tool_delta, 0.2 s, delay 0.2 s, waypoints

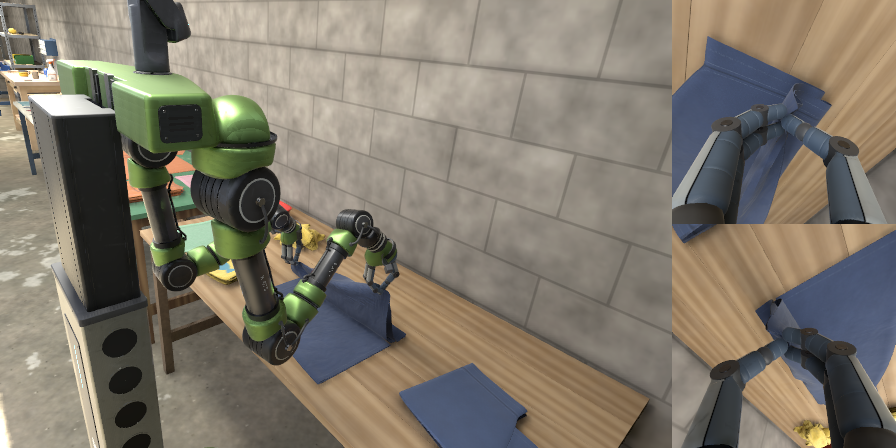R 175 639 1059, 13 99 11, -95 16 -27, 0, tips 0 -5 141, 12 7 145, -12 7 145. L -97 741 1373, 13 98 11, 48 -16 86, 0, tips 0 6 142, 12 -5 144, -12 -6 144. Base. Camera 850, 3 39 92, 100 -7 0

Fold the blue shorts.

R501502498499500500500t500519489i500483492m500482491 L501498498500500500500t500481489i500514492m500516492
